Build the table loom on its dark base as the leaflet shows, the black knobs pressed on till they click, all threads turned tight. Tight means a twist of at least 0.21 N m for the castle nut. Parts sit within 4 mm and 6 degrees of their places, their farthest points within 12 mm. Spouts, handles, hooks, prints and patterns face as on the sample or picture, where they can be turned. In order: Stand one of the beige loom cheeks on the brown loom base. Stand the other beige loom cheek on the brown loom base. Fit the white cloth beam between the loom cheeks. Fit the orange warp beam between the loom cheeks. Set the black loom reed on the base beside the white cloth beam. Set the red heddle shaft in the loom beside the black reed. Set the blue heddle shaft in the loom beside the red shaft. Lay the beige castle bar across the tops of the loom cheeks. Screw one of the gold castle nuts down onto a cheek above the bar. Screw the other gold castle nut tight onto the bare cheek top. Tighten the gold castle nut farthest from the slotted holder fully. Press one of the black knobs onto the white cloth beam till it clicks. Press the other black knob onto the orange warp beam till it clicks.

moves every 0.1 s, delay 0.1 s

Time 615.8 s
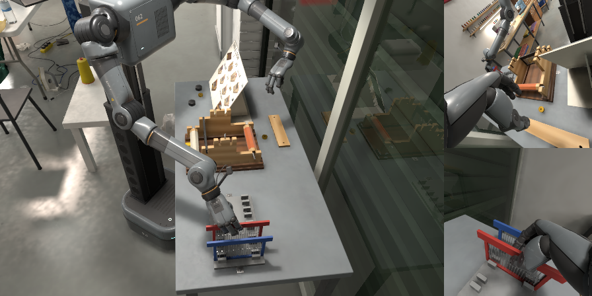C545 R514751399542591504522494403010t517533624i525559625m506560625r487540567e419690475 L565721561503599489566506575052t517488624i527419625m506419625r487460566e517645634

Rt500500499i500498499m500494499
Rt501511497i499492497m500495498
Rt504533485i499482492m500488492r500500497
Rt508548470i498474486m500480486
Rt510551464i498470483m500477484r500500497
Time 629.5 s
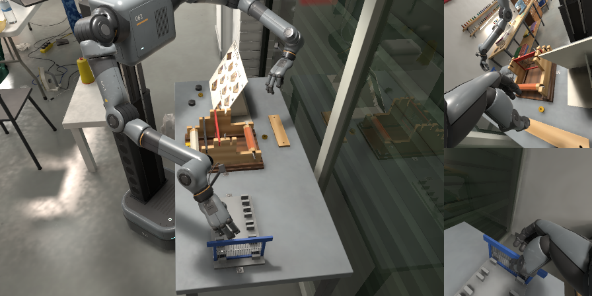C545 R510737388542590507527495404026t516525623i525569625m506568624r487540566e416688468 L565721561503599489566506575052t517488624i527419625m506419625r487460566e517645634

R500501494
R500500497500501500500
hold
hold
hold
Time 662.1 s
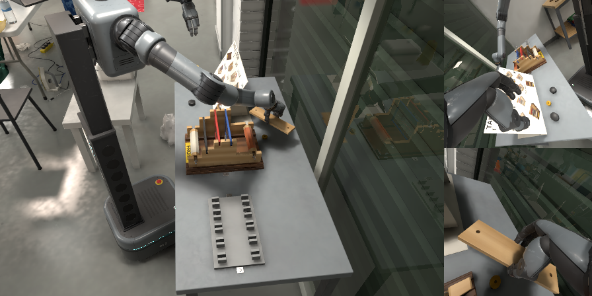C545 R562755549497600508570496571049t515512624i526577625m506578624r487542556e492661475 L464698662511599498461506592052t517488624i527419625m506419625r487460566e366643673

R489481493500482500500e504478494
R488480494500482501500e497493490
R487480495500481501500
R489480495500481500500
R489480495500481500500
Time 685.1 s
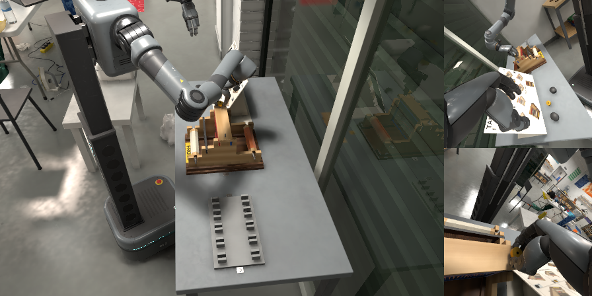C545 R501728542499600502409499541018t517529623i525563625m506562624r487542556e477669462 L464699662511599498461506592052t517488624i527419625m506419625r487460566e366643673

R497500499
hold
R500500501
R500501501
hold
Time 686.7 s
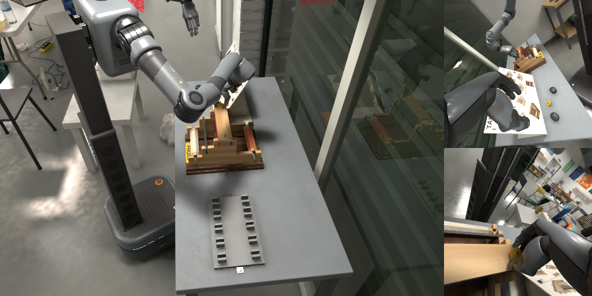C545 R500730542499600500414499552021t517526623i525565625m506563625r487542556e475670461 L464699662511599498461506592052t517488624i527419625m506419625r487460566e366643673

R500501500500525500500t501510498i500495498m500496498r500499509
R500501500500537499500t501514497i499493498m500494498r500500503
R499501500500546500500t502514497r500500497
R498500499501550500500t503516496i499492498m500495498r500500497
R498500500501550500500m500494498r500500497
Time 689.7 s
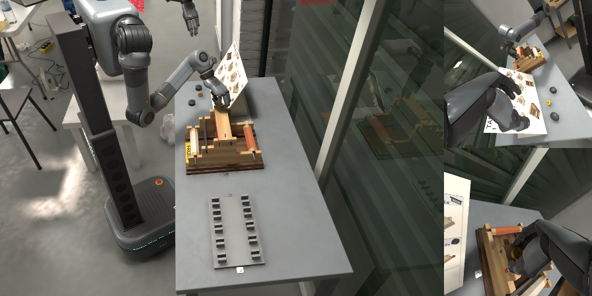C545 R501730543500600500579500438035t517521623i526573625m506572624r487540566e422707498 L464699663511599498461506592052t517488624i527419625m506419625r487460566e366643673

R499499499500446500500
R499499500501445500500e508471434
R499499500501446501500
R500499500500446500500
R501499500501446500500e536451447
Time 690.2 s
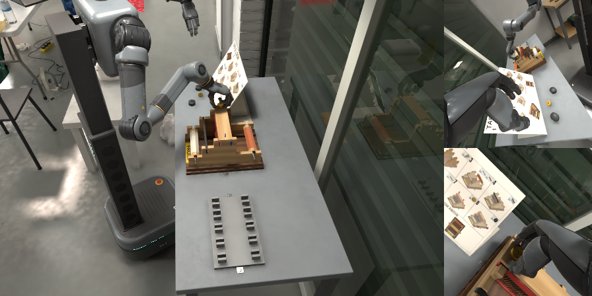C545 R500730543499600499597501525035t517521623i526573625m506572624r487540566e426695463 L464698662511599498461506592052t517488624i527419625m506419625r487460566e366643673

R500499500501446500500
R500499501501448500500
R501500501501451501500
R502500500500454501500e558443496
R503499499500456500500e547460507
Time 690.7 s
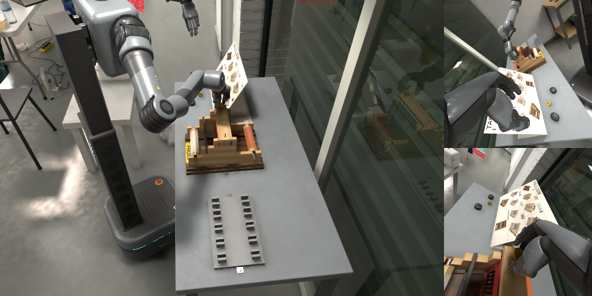C545 R500731542500600499523501597035t517521623i526573625m506572624r487540566e452664442 L464698662511599498461506592052t517488624i527419625m506419625r487460566e366643673

R503499499500454500500
R502498500500450501500e532505522
R501498501501447501500
R500499501501446501500
R501499501500445501500
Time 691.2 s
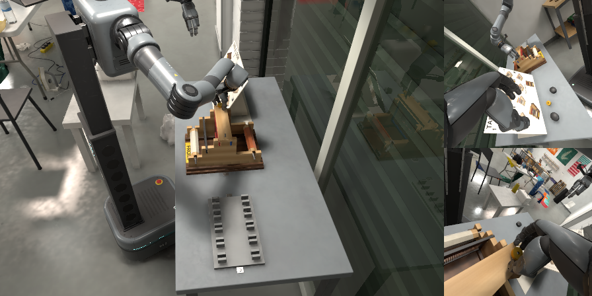C545 R500730542501600500436500577035t517521623i526573625m506572624r487540566e472658451 L464698662511599498461506592052t517488624i527419625m506419625r487460566e366643673

R501499502499445501500
R500499502499445500500t500504500i500495500m500496500
R500499502499445500500t500505500
R500499501499449500500i500495500m500496500e523497533
R500499501499459500500t500504500i500495500m500496500e521487525
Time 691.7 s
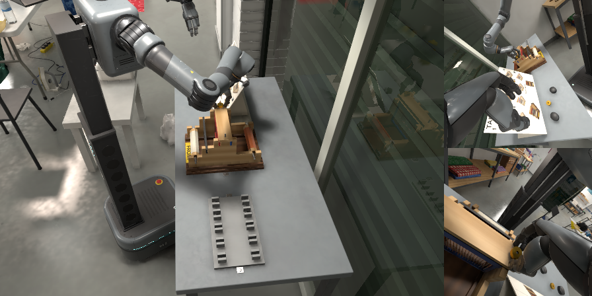C545 R500730543499600501401500484028t517525623i525568625m506569624r487540566e486666471 L465699662511599498461506592052t517488624i527419625m506419625r487460566e366643673

R500499500499477500500t500504500m500496500
R500500500499503500500t500501500i500499500m500499500
R500500500500526500500t501511497i500494498m500497498r500500499
R500500499500542500500t502520494i499490497m500493497r500500497
R500500499500551500500t502519494e485489468
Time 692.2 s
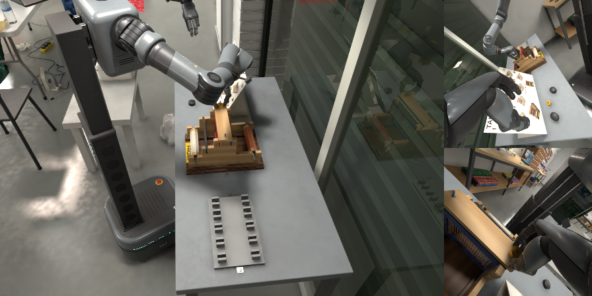C545 R501730543500600500402500482021t517527623i525566625m506564623r487540566e491662475 L464699662511599498461506592052t517488624i527419625m506419625r487460566e366643673

R499500499500554500500i499490497r500500497
R498499500501555500500t504519494i499488496m500495498r500500497
R498499500501555500500t505522493i499487496m500494498
R498499500501553500500r500500497
R498499500500551500500t505524492i499485496m500492497e480467473
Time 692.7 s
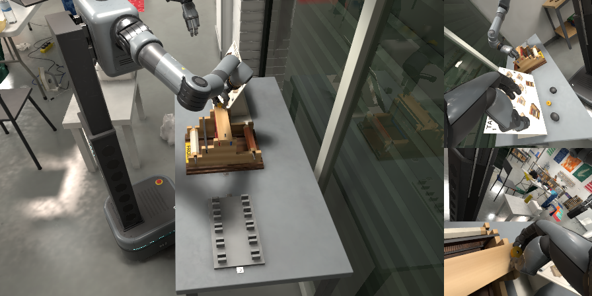C545 R501731542500600499434500575019t515529623i525565624m506563623r487540561e480654456 L465699662511599498461506592052t517488624i527419625m506419625r487460566e366643673

R498500500500549500500r500501497
R497500501501543500500e481481482
R497499501501538500500t505522493i499486496r500501498e475504483
R496499502501536500500t505520494i499488496m500494498r500501499e462534483
R497499502501538499500t505517495i499490497m500495499r500501499e448559487
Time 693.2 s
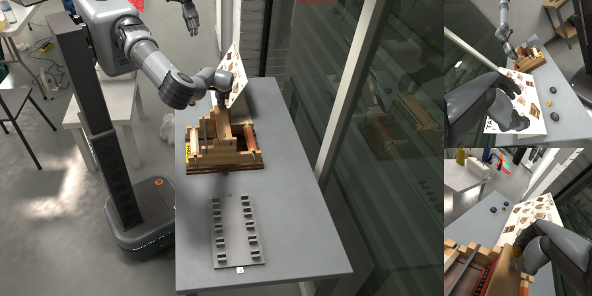C545 R501731542499600499511501599018t515529623i525565625m506563623r487541557e469644445 L465699662511599498461506592052t517488624i527419625m506419625r487460566e366643673

R498499500500541499500t505514496i499492497m500496499r500501499
R498499499500546499500t505511497i499493498m500497499
R499499500500551499500t504509498
R499499500500554499500t504512497i499490497m500495498
R499499500500555500500t503517495i499488496m500493497
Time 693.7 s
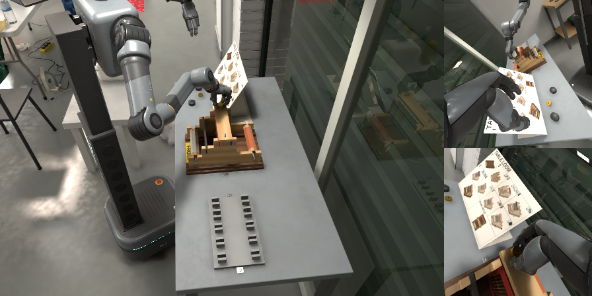C545 R500730543499600500582501557019t518529623i525566625m506563624r486542556e440678447 L464698662511599498461506592052t517488624i527419625m506419625r487460566e366643673

R500500501500555500500i499487496
R500499501499555499500t502518495e487541562
R500499501499555500500t503519494
R501500501499555500500e499526567
R500499501499549500500t502510497i499494498m500497499e507516558
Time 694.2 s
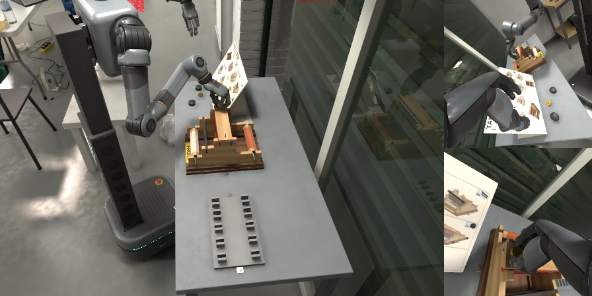C545 R500730543499600501591501458018t517529623i525565625m506562623r486542556e427703478 L464698662511599498461506592052t517488624i527419625m506419625r487460566e366643673

R501499501499539500500t501500500i500501500m500500501
R501499500500526500500t500499500i500501500m500501500e494506541
R500499500500512500500t501499500i500502500m500502500
Rt501499500i500503500m500502500
Rt500498500i500503500m500503500
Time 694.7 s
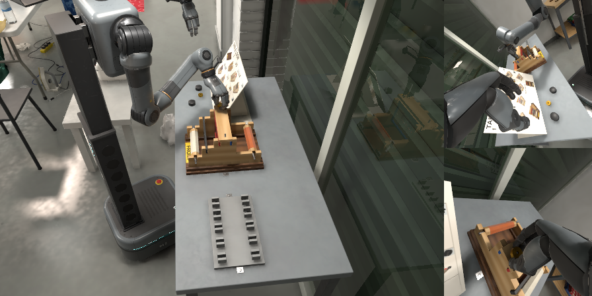C545 R500730543500600500559500419023t517526623i525567625m506564623r486542556e426708501 L464699662511599498461506592052t517488624i527419625m506419625r487460566e366643673

Rt500495500i501505500m500507500r500499504
Rm500506501r500498506
Rt499497500m500505501r500498507
R499500500500495500500r500499506
R499500500500484500500r500500504
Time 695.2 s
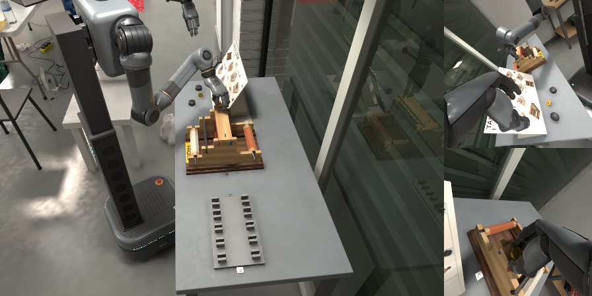C545 R500730543500600500559500419033t517522623i526572625m506571624r487540562e427708501 L464699662511599498461506592052t517488624i527419625m506419625r487460566e366643673

R500500499500471500500t500499500
R500499499500458500500r500500501
R499499499500450500500r500500501e501481437
R499499499500447500500
R500499500500447500500
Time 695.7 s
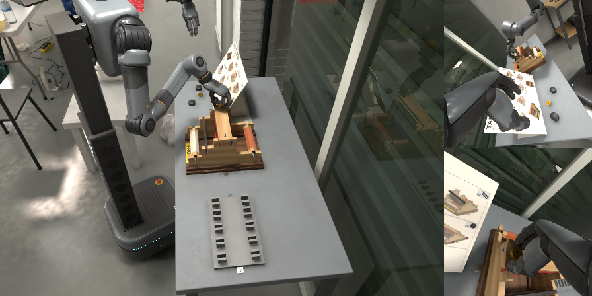C545 R500730543500600499598500478035t517521623i526572625m506572624r487540566e426703479 L464698662511599498461506592052t517488624i527419625m506419625r487460566e366643673

R500499500501447500500e516461440
R500499501501446500500
R500499501501446500500
R500499500501448500500
R500499500501451501500
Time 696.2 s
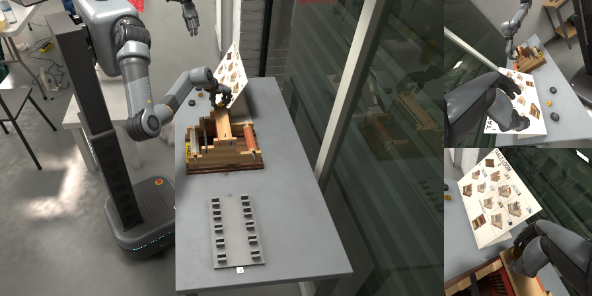C545 R500730543500600499570501572035t517521623i526572625m506572624r487540567e437681449 L464698662511599498461506592052t517488624i527419625m506419625r487460566e366643673

R501499501501453501500
R502499500501456500500
R503499499500459500500e545456511
R503499499500459500500
R502498500500455501500
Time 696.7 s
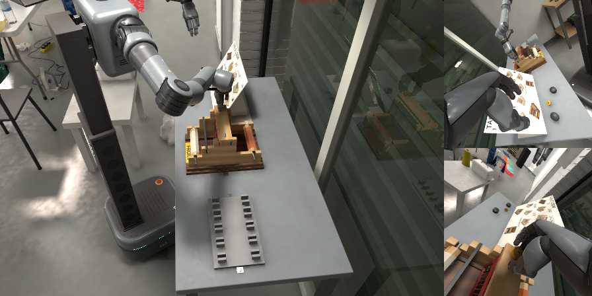C545 R500731542501600499492501600035t517521623i526572625m506572624r487540567e466649444 L465699662511599498461506592052t517488624i527419625m506419625r487460566e366643673

R501498500500451501500
R500499501500449501500
R501499502500447501500
R501499502500446501500
R500499502499446501500
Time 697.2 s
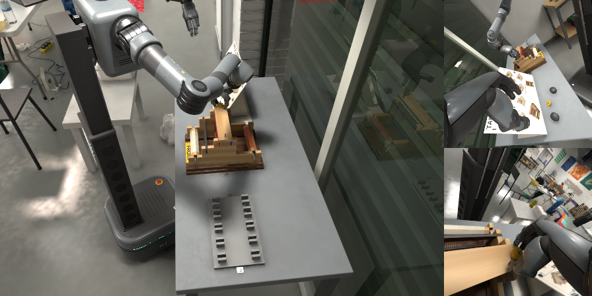C545 R501730542500600501414500551035t517521623i526572625m506572624r487540567e479658457 L465699662511599498461506592052t517488624i527419625m506419625r487460566e366643673

R500499501499446500500
R500499501499446500500
R500499502499446500500e523491533
R500499502500446499500e528472531
R500499501500447499500e526465529
